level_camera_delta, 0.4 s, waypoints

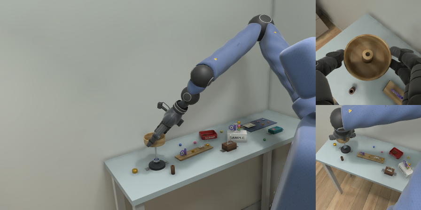R -52 504 1103, -61 76 23, 36 0 93, 93, tips 0 -60 177, 15 55 178, -15 55 178. Camera 1505, -3 30 95, 100 8 0

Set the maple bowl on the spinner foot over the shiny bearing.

R500537500500500500485t500517499i500487500m500486499
